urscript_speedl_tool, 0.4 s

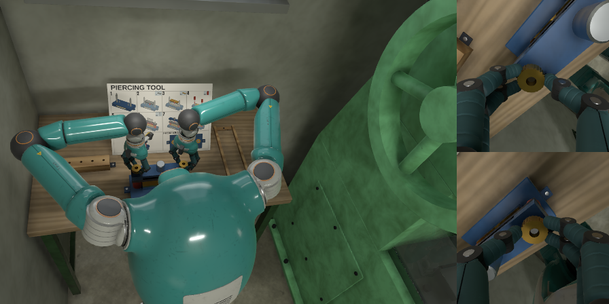R 21 1063 789, 0 100 -1, 93 -1 -38, 25, tips 0 -21 145, 12 20 146, -12 22 146. L -145 1065 745, 0 100 0, 82 0 -57, 24, tips 0 21 145, 12 -20 146, -12 -21 146. Base. Camera 1216, 14 77 63, 98 -18 0

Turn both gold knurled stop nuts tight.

speedl(in_tool([0.004, 0.001, 0.001, 0.00, 0.01, 2.09]), a=5) # right
rq_move(235) # right
set_thumb([0.000, 0.003, -0.001]) # right
set_index([0.000, -0.004, -0.002]) # right
set_middle([0.000, -0.004, -0.001]) # right
speedl(in_tool([-0.004, -0.002, 0.000, 0.00, 0.00, 2.09]), a=5) # left
rq_move(237) # left
set_thumb([0.000, 0.000, 0.000]) # left
set_index([0.000, 0.003, -0.001]) # left
set_middle([0.000, 0.003, -0.002]) # left
set_base([0.000, 0.000, 0.000])
